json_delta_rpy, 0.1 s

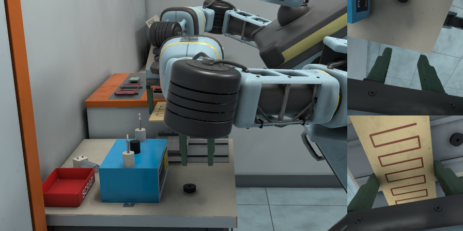R 443 -197 924, 0 0 -100, 100 0 0, 85. L 346 164 914, 0 -1 -100, -100 -1 0, 43. Base. Camera 291 1144 1290, 10 -96 -27, -100 -9 -4

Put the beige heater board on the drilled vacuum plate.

{"right": {"position": {"x": 0.2, "y": 0.0, "z": -19.2}, "grip": 0.68}}
